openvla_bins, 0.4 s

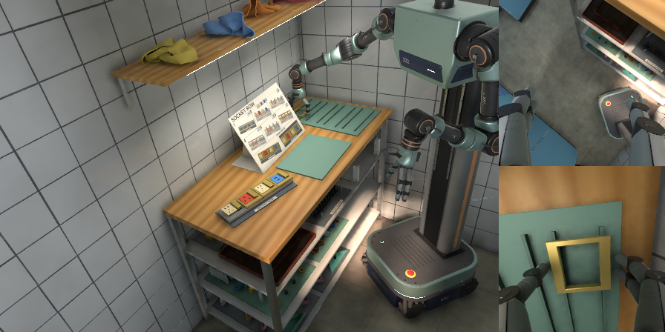R 288 -317 2142, 15 82 56, -74 -29 61, 97, tips 0 -58 145, 12 56 146, -12 56 146. L 500 65 1277, -13 87 48, 6 -48 88, 126, tips 0 75 145, 12 -74 147, -12 -74 147. Base. Camera 1011, -15 -82 -56

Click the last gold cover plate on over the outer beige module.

128 128 128 128 128 128 137 128 139 128 128 121 128 128 119 128 128 128 128 128 128 128 255 128 128 128 128 128 128 128 128 128 128 128 128
